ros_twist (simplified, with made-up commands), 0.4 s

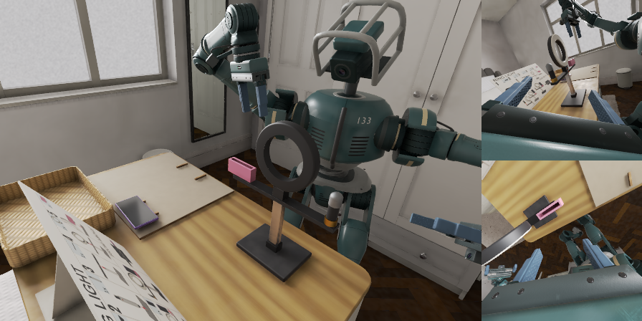R 357 -204 1135, 0 21 -98, -62 -77 -17, 79. L 460 212 1004, 4 -100 9, -84 -8 -53, 110. Base. Camera 995 42 1334, -82 -35 -45, -42 91 4

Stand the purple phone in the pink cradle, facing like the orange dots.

right_twist: {linear: {x: 0.037, y: -0.153, z: -0.047}, angular: {x: 0.28, y: 0.20, z: -1.18}}
right_gripper: {position: 0.079}
left_twist: {linear: {x: 0.000, y: 0.000, z: 0.000}, angular: {x: 0.00, y: 0.00, z: 0.00}}
left_gripper: {position: 0.110}
cmd_vel: {linear: {x: 0.000, y: 0.000}, angular: {z: 0.000}}
